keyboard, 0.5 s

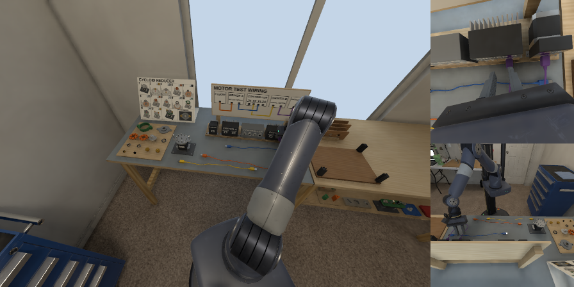R 396 670 670, -3 89 45, 100 0 6, 28. Base. Camera 762, 0 74 67, 100 0 0

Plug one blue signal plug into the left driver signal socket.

> a74 s4 q20 l1
